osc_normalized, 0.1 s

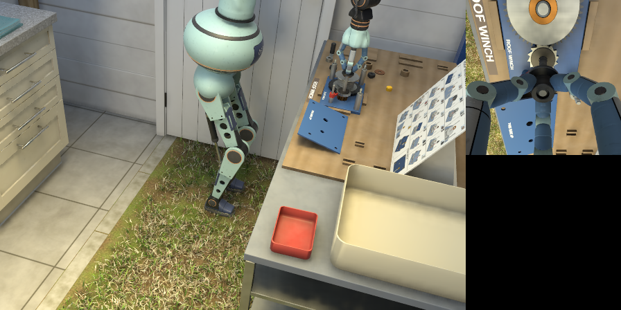R 466 -287 986, 0 0 -100, 86 -50 0, 17, tips 0 -17 146, 14 8 146, -15 8 145. Base. Camera 460 -1946 1755, -18 79 -59, 96 27 8

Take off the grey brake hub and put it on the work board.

[0.015, 0.021, 0.084, 0.000, 0.000, 0.000, 0.97, 0.000, 0.000, 0.000, 0.000, 0.000, 0.000, 0.000, 0.000, 0.000, 0.000, 0.000, 0.000]
